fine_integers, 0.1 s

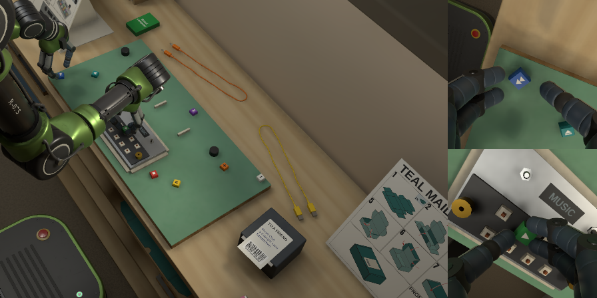R 414 -38 66, 0 0 -100, 70 -72 0, 11, tips 0 -15 145, 12 13 147, -12 13 146. L 371 256 55, 0 0 -100, 95 30 0, 33, tips 0 25 145, 12 -25 147, -12 -25 147. Base. Camera -6 -851 1215, 42 42 -80, 80 -60 10
41378,-3770,6576,-29090,-11768,-3,1087,0,-1530,14517,1152,1260,14671,-1152,1273,14638,37088,25579,5516,-18568,-25321,38,3300,0,2542,14541,1151,-2451,14697,-1152,-2486,14699,0,0,0

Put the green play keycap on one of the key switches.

41377,-3766,6136,-29091,-11774,-9,0,0,-1037,14363,1151,876,14525,-1151,853,14503,37094,25600,5508,-18569,-25321,33,3300,0,2547,14537,1152,-2458,14692,-1152,-2493,14693,-1,3,-1
